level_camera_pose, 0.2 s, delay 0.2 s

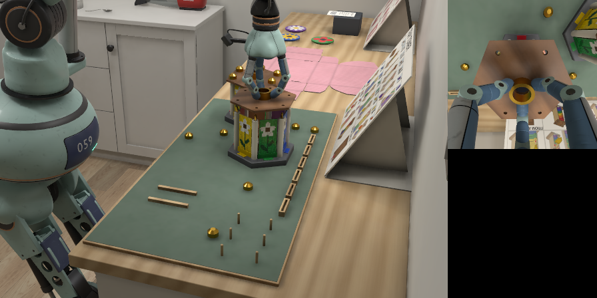R 93 462 1170, 1 100 0, 76 0 65, 28, tips 0 -22 146, 19 12 147, -19 11 146. Base. Camera 634, 0 46 89, 100 0 0
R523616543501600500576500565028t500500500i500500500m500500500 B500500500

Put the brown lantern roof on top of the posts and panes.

R523619542499600500576501564014t500516493i481487490m518488490
